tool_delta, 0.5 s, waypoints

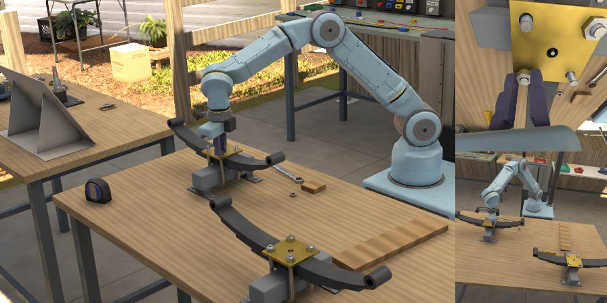R -64 696 1761, -1 100 0, 56 1 83, 16. Camera 824, -3 37 93, 100 7 0

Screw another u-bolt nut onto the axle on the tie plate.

R493497500499500614491
